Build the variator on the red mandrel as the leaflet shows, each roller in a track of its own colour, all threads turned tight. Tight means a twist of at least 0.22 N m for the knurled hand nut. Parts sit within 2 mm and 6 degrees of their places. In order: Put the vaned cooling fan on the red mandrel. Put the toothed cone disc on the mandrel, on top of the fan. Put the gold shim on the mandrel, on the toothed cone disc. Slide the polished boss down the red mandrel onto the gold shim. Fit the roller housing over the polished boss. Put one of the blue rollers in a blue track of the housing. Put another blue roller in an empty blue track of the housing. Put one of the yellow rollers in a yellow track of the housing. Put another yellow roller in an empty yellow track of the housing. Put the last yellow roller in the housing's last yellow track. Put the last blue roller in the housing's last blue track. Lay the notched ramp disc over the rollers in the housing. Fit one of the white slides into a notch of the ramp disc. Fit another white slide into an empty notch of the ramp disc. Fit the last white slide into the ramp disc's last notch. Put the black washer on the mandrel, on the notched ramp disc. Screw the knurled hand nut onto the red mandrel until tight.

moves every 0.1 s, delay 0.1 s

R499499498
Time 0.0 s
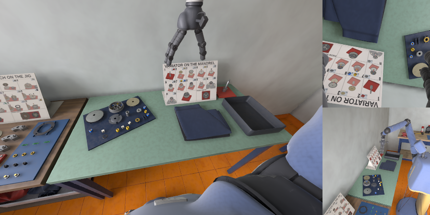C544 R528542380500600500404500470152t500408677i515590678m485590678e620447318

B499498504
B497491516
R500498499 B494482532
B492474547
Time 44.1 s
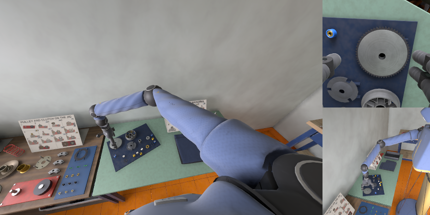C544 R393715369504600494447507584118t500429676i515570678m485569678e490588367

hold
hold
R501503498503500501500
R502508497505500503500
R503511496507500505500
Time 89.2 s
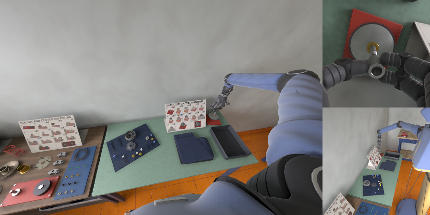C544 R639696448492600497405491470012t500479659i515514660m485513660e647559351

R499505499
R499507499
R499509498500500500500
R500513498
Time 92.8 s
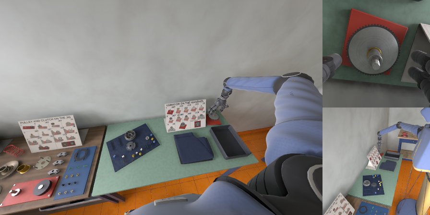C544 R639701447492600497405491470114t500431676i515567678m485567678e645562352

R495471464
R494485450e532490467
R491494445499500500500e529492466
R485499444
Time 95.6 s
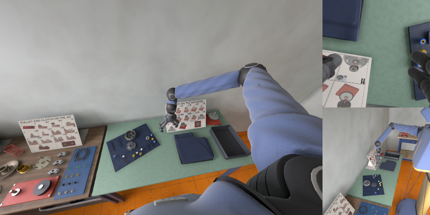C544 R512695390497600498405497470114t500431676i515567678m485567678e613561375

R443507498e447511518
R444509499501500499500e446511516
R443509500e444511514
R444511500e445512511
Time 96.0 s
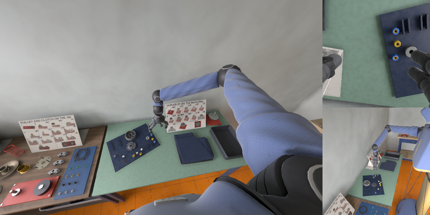C544 R488700390498600499405498470114t500431676i515567678m485567678e590566383

R444510501
R445511501
R444511500501500500500
R444511501
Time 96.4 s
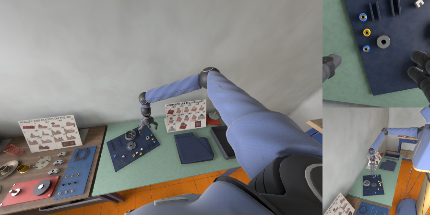C544 R465705391499600498405498470114t500431676i515567678m485567678e567571386

R444511501e444513498
R443512501501500500500e441511496
R444511501
R446510501501499500500
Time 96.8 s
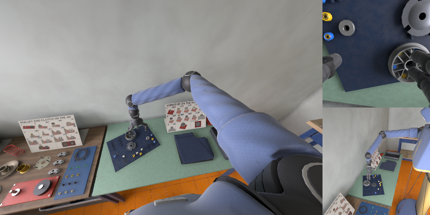C544 R442710391499600499404499470114t500431676i515567678m485567678e543576386

R451509501
R463507500501500500500
R474505499
R486501500
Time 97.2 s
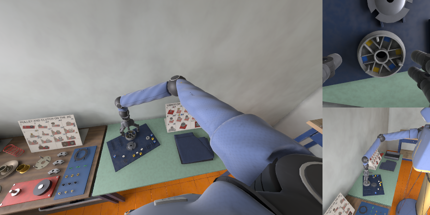C544 R425714392500600499405500470114t500431676i515567678m485567678e523581382

R495499499501500500500
hold
hold
R500507499
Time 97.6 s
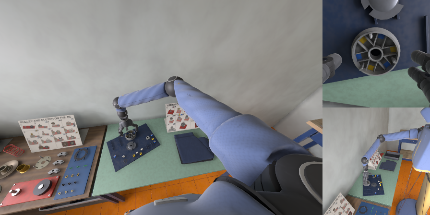C544 R422714392500600499405500470114t500431676i515567678m485567678e519582381

R501514499e495507497
R501518499
R500515499
R500513498
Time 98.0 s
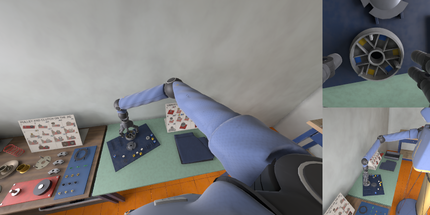C544 R423720392500600499405500470114t500431676i515567678m485567678e518584380

R500510499
R499506499
hold
hold
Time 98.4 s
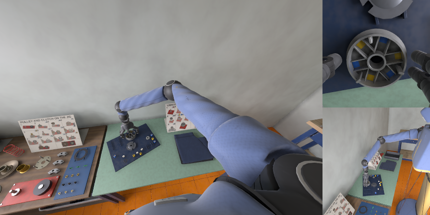C544 R423724392500600499405500470114t500431676i515567678m485567678e517587379

hold
Rt500505500i500494500m500495500
hold
Rt500505500m500495500
Rt500503500i500494500m500494500
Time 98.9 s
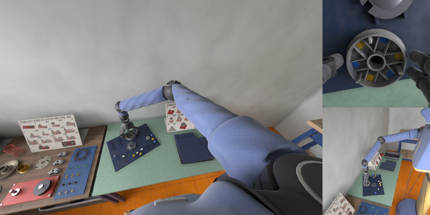C544 R423724392500600500405500470106t500435676i515562678m485564678e517587379

Ri500494500m500494500
Rt500502500m500494500
Rt500503500i500494500m500494500
Rt500504500i500499500m500495500
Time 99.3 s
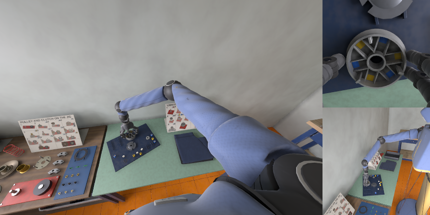C544 R423724392500600500405500470098t500437676i515557678m485557678e518587379

Rt500504500m500495500
Rt500504500m500501500
Rt500504500m500501500
Rt500504500
Rt500502500i500497500m500497500
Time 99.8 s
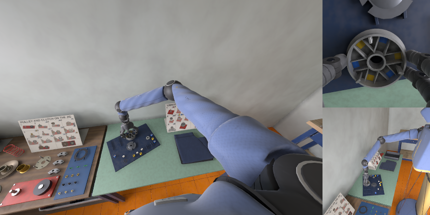C544 R423724392500600499405500470092t500442676i515557678m485556678e518587379

Rt500508500i500492500m500492500
Rt500514500i500487500m500487500
Rt500517500i500487500m500486500
R500497498t500518499i500486500m500485500
R500493498i500486499m500486499
R499488499
R499485500
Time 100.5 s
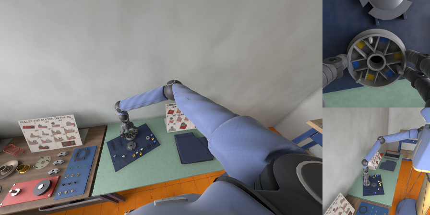C544 R423723392500600500405500470088t500444677i515554678m485554678e518587379

R499486499
hold
hold
hold
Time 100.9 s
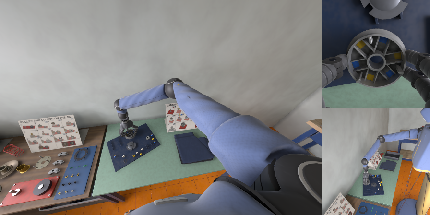C544 R423719392500600500405500470088t500444677i515554678m485554678e519584380

hold
R505490498500499500500
R512481497500497500500
R529479496500495500500
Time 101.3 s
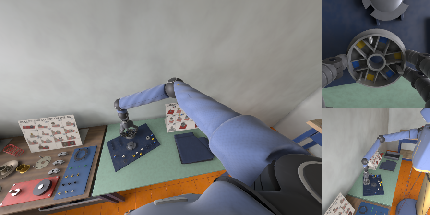C544 R424717392500600500405500469088t500444677i515554678m485554678e520584380

R544483494500492500500e541483512
R553485494500490500500
R555485492500489500500
R555485492499489499500
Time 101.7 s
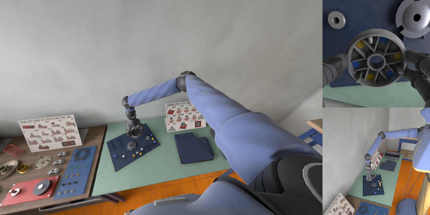C544 R442710390499600500409500458088t500444677i515554678m485554678e536576385

R555485492499489499500e551484504
R554485492499489499500e549483502
R555484492499489499500e551482500
R555485492499489499500e550482498
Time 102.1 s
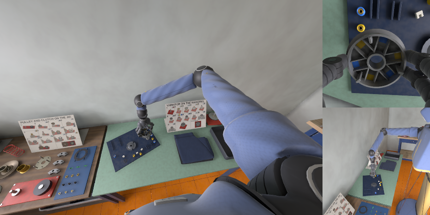C544 R465705387500600500417500444088t500444677i515554678m485554678e558569387

R555485493499489499500e553484495
R556485493499489499500e553484493
R556485493500489499500e555485490
R556486494500489500500e554486487
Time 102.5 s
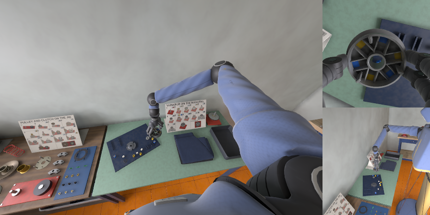C544 R489699384500600500428500431088t500444677i515554678m485554678e580562385

R556487496499490500500e552484485
R556489498499490499500
R556489500499489499500
R557490502500489499500
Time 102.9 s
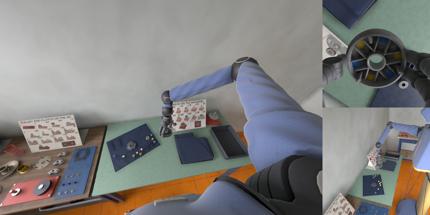C544 R512695384500600500439500421088t500444677i515554678m485554678e602556379

R557492504500489499500e550489476
R557493506500489499500e548490474
R557494508499489499500e546492473
R557495509499489500500e545494471
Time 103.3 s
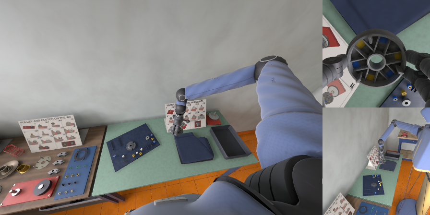C544 R536692386500600500453500412088t500444677i515554678m485554678e624551369

R556496509500489500500
R555496510500490500500
R556496510500490499500
R556496510500489499500
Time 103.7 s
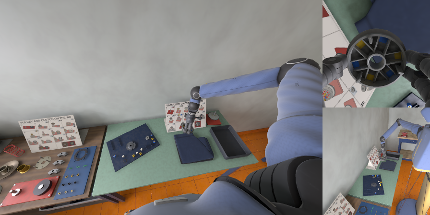C544 R559692391500600499468499405088t500444677i515554678m485554678e642549356

R556496510500489499500
R556496510500490499500e533506467
R557496510500490499500e530506468
R556496509500489500500
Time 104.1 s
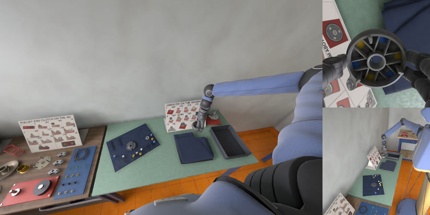C544 R583690396500600499483499401088t500444677i515554678m485554678e656549343

R555495511501489500500
R556496511501489499500
R555496512500490499500
R553495515500489499500
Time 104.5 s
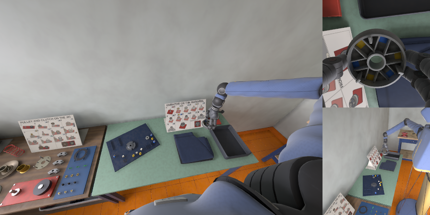C544 R606689401500600499499499400088t500444677i515554678m485554678e666550330

R553495519500489499500
R551496524500488499500
R545497530500488500500
R537496536501488499500
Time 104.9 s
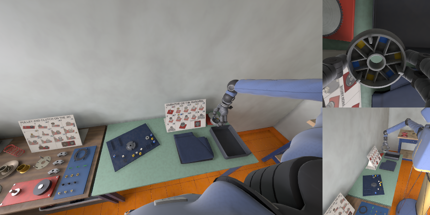C544 R628689411500600498516498401088t500444677i515554678m485554678e669551325

R529496539501489499500
R518497533501492499500
R509497524501495499500
R503497512
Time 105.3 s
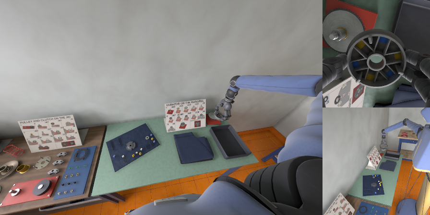C544 R639689426500600499530499404088t500444677i515554678m485554678e664551332

hold
R499497498
hold
hold
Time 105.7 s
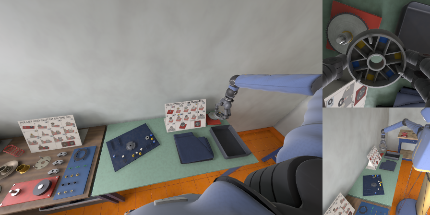C544 R640688428501600499531499405088t500444677i515554678m485554678e663551334

hold
hold
R498497498
hold
